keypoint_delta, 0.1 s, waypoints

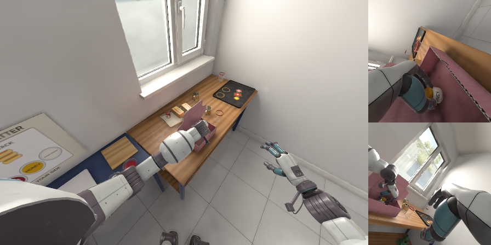R 421 584 292, -12 67 73, -19 -74 64, 74, tips 21 11 153, 30 105 155, 6 105 154. L 94 751 591, -40 85 34, -65 0 -76, 30, tips 22 -31 153, 30 -80 154, 6 -83 155. Base. Head 11 48. Camera 803, 0 75 66, 100 0 0

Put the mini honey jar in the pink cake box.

R500500500499496504501503498t500500500i500500500m500500500 L500508499510499513490499488t501488497i499506498m500506498 E501500
